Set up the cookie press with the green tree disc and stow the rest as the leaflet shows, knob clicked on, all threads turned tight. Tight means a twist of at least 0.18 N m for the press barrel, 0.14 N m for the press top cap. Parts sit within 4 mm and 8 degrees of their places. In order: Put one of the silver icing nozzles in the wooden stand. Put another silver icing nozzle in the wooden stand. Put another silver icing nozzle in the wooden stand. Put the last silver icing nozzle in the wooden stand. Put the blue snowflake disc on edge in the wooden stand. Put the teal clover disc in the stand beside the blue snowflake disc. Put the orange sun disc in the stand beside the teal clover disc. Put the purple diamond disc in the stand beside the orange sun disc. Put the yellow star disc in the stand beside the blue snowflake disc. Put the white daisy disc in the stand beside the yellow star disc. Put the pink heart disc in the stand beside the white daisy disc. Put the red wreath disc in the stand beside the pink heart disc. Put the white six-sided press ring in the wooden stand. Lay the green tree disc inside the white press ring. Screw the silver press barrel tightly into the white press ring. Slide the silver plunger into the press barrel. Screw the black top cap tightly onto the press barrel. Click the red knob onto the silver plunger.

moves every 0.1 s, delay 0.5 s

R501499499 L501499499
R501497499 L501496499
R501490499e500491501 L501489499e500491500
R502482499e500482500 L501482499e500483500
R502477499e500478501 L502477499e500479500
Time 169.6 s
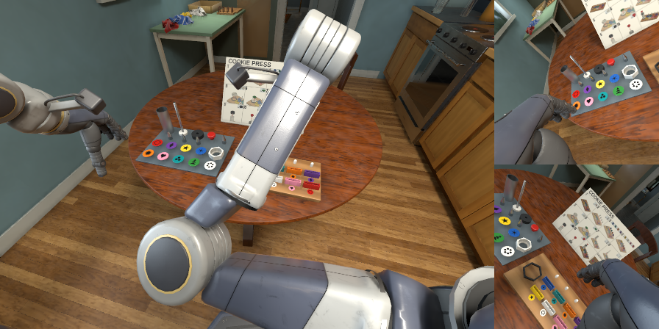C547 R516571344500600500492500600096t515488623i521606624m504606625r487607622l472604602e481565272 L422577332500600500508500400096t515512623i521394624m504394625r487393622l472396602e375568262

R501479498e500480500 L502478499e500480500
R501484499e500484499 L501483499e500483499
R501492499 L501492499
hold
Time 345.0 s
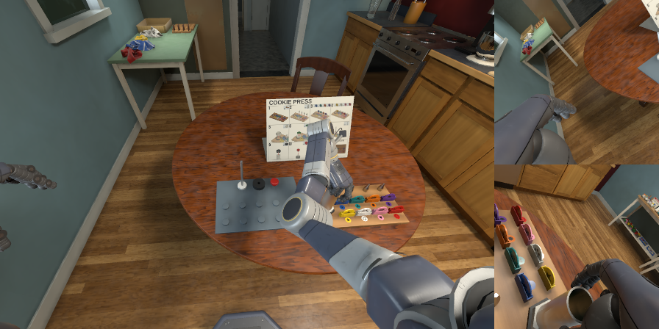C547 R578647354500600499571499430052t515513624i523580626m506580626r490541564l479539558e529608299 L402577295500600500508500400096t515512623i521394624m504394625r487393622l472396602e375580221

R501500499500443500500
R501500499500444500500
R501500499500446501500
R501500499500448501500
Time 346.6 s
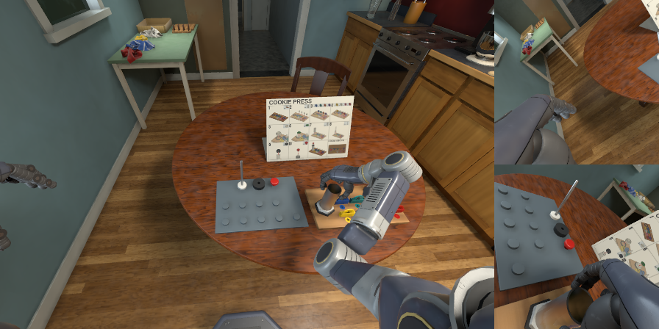C547 R578647354499600501416498554052t515513624i523580626m506580626r490541566l478539560e558620290 L402577295500600500508500400096t515512623i521394624m504394625r487393622l472396602e375580221

R500500499500478501500e530483503
R501500499500480500500e524483505
R501500499500488500500
hold
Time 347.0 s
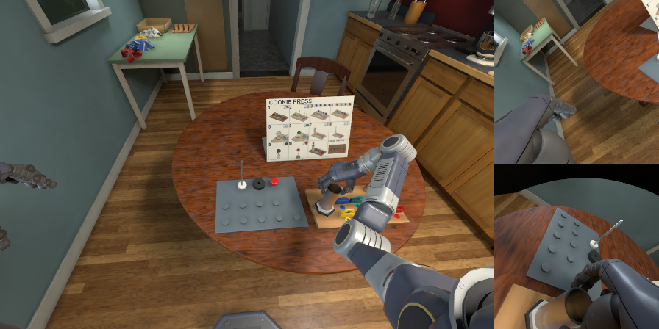C547 R578646354499600500400499507052t515513624i523580626m506580626r490541566l478539560e572614293 L402577295500600500508500400096t515512623i521394624m504394625r487393622l472396602e375580221

hold
hold
hold
hold
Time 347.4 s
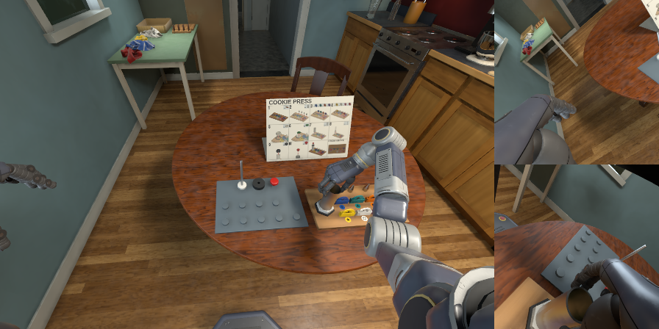C547 R578646354498600499403498476052t515513624i523580626m506580626r490541566l478539560e582608294 L402577295500600500508500400096t515512623i521394624m504394625r487393622l472396602e375580221

R500500499
R499500499
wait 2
Rt500501500i500499500m501499500
Rt500509500i500491500m501490500
Rt500512500i500488500m500488500
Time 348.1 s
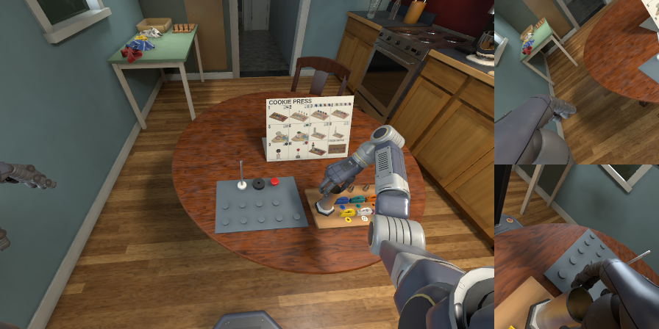C547 R578646354498600499403498475052t515513624i523580626m506580626r490541566l478539560e581608294 L402577295500600500508500400096t515512623i521394624m504394625r487393622l472396602e375580221

Rt500508500i500489500m500489500
Rt500510498i500498499m500497498r500500499l500500499
Rt502524495i499493498m500492496r500500497l501500497
R501500499t503536489i498487496m499487494
R501500499500515500500t503533490i498485496m499485494r500500497l501501497
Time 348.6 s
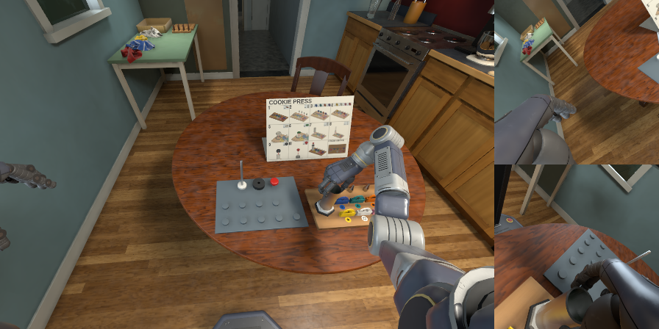C547 R577646354498600499403498475044t515516625i523575626m507575626r490541566l478539560e581608294 L402577295500600500508500400096t515512623i521394624m504394625r487393622l472396602e375580221

R500500499500539500500t503535489i498481495m499481493r500500497l501500497
R500500498500553500500l500500498
R500500498500557500500m500482494r500500497l500500498
R500500499501558500500
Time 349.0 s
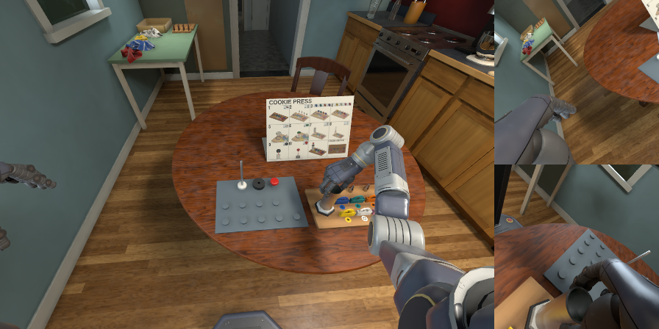C547 R578646354498600499403498475041t515518624i524574626m507574626r490541564l479539558e581608294 L402577295500600500508500400096t515512623i521394624m504394625r487393622l472396602e375580221

R499500500500558500500r500501497l500501498
R499500499500557500500
R500500499500557500500
R500500499500556500500t505535489r499501498l500501498
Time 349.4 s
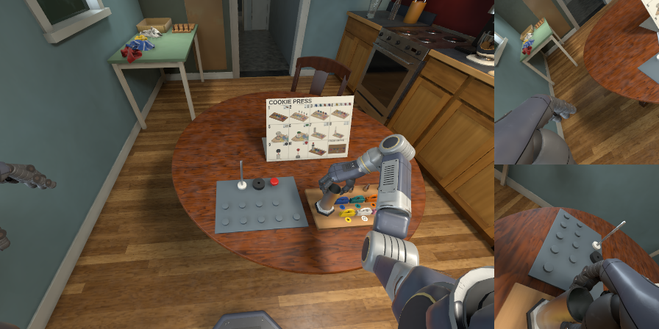C547 R578647354498600500406498534040t515519624i524573625m506574625r490541560l479540555e574622281 L402577295500600500508500400096t515512623i521394624m504394625r487393622l472396602e375580221

R500500500500554499500
R500501500500553499500
R500501500500553499500
R499500499500554499500
